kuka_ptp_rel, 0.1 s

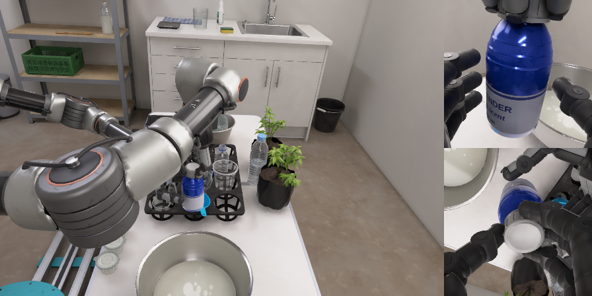R joints 109 51 -98 82 -78 98 116, 577 -325 287, 0 3 -100, -10 99 3, 29, tips 0 -19 144, 23 10 144, 0 28 146, -23 9 144. L joints 65 0 -83 70 -112 -2 -94, 573 -312 212, 35 -94 0, -94 -35 0, 67, tips 0 43 144, 23 -43 147, 0 -42 147, -23 -43 147. Torso joints 568. Base. Camera 281 -874 741, 48 70 -53, 85 -53 6

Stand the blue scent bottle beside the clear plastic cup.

R: GRIP(14.5)
L: GRIP(70.6)
